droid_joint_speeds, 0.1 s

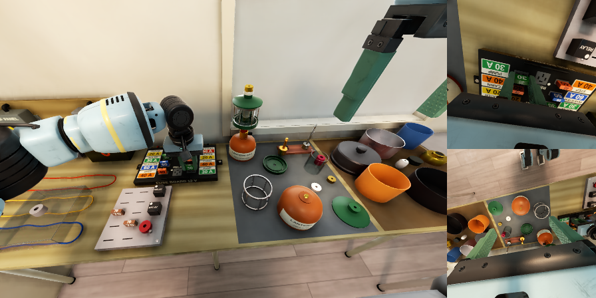R joints 9 135 60 110 -41 98 -124, 365 -231 362, 0 0 -100, 0 100 0, 110. L joints 121 21 -94 83 92 -86 62, 561 82 52, 0 -1 -100, 1 100 -1, 28. Torso joints 365. Base. Camera 211 -7 452, 73 -6 -68, -8 -100 0

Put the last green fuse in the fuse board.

[-0.01, 0.01, 0.00, -0.01, 0.00, 0.00, 0.00, 0.00, -0.05, -0.01, -0.02, -0.03, -0.04, 0.04, -0.02, 1.00, 0.000, 0.000, 0.000, 0.00]
